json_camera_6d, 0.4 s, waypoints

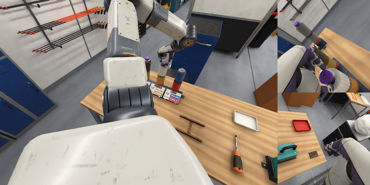R 576 202 82, 0 65 76, 98 -15 13, 96, tips 15 -12 123, 21 106 124, 4 106 125, -13 107 122, -28 104 102. L 164 -194 708, 0 65 76, 69 55 -47, 22, tips 15 -22 125, 15 -73 125, 6 -44 64, -10 -42 58, -22 -41 52. Base. Head 79 49. Camera 649, 0 -65 -76
{"right": {"position": [0.576, 0.202, 0.082], "rotation": [-0.195, -0.744, 0.639, 0.981, -0.148, 0.126], "gripper": 0.096, "thumb": [0.015, -0.012, 0.123], "index": [0.021, 0.106, 0.124], "middle": [0.004, 0.106, 0.125], "ring": [-0.013, 0.107, 0.122], "little": [-0.028, 0.104, 0.102]}, "left": {"position": [0.164, -0.194, 0.708], "rotation": [0.720, -0.530, 0.448, 0.694, 0.547, -0.468], "gripper": 0.022, "thumb": [0.015, -0.022, 0.125], "index": [0.015, -0.073, 0.125], "middle": [0.006, -0.044, 0.064], "ring": [-0.010, -0.042, 0.058], "little": [-0.022, -0.041, 0.052]}, "base": [0.000, 0.000, 0.000], "head": [1.374, 0.862]}

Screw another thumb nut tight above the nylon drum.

{"right": {"position": [0.575, 0.202, 0.082], "rotation": [-0.194, -0.745, 0.639, 0.981, -0.148, 0.126], "gripper": 0.096, "thumb": [0.015, -0.012, 0.123], "index": [0.021, 0.106, 0.124], "middle": [0.004, 0.106, 0.125], "ring": [-0.013, 0.107, 0.122], "little": [-0.028, 0.104, 0.102]}, "left": {"position": [0.163, -0.193, 0.709], "rotation": [-0.090, -0.757, 0.647, 0.996, -0.071, 0.055], "gripper": 0.023, "thumb": [0.015, -0.021, 0.125], "index": [0.014, -0.073, 0.125], "middle": [0.006, -0.044, 0.071], "ring": [-0.010, -0.039, 0.063], "little": [-0.022, -0.040, 0.057]}, "base": [0.000, 0.000, 0.000], "head": [1.371, 0.862]}
